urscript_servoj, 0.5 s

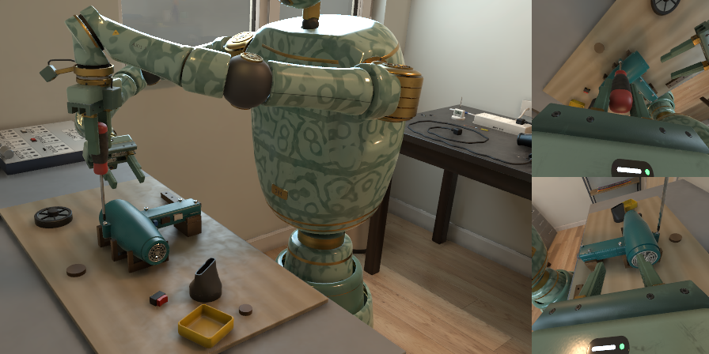R joints 78 62 -88 100 -49 56 -104, 473 -158 120, 0 91 -42, 100 1 1, 56. L joints 106 -9 -76 46 132 -129 47, 569 -50 249, 0 0 -100, -81 -58 0, 29. Torso joints 278. Base. Camera 926 902 586, -58 -72 -37, -79 61 4
servoj([1.3584, 1.0757, -1.5384, 1.7467, -0.8493, 0.9692, -1.8105]) # right
rq_move(126) # right
servoj([1.8458, -0.1575, -1.3281, 0.8037, 2.2973, -2.2586, 0.8276]) # left
rq_move(188) # left
set_torso([0.278])
set_base([0.000, 0.000, 0.0000])

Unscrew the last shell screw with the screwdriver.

servoj([1.3578, 1.0759, -1.5382, 1.7465, -0.8489, 0.9695, -1.8115]) # right
servoj([1.7643, -0.2081, -1.1065, 0.7625, 2.1775, -2.4427, -0.1996]) # left
rq_move(252) # left
